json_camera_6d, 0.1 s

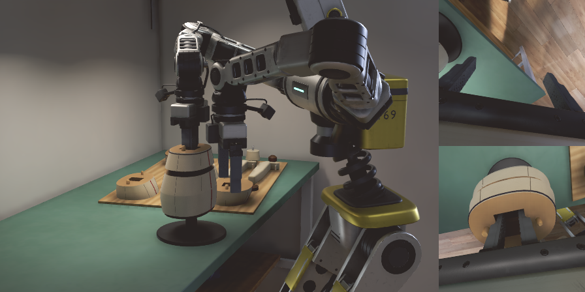R -69 16 1504, 1 98 20, 38 -19 91, 22. L 20 66 1279, 0 98 20, 18 20 -96, 110. Base. Camera 524, 0 -98 -20
{"right": {"position": [-0.069, 0.016, 1.504], "rotation": [-0.925, -0.070, 0.374, 0.381, -0.188, 0.905], "gripper": 0.022}, "left": {"position": [0.020, 0.066, 1.279], "rotation": [0.983, -0.042, 0.180, 0.185, 0.200, -0.962], "gripper": 0.110}, "base": [0.000, 0.000, 0.000]}

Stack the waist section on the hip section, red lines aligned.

{"right": {"position": [-0.070, 0.018, 1.503], "rotation": [-0.925, -0.070, 0.375, 0.381, -0.188, 0.905], "gripper": 0.028}, "left": {"position": [0.020, 0.066, 1.279], "rotation": [0.983, -0.042, 0.180, 0.185, 0.200, -0.962], "gripper": 0.110}, "base": [0.000, 0.000, 0.000]}
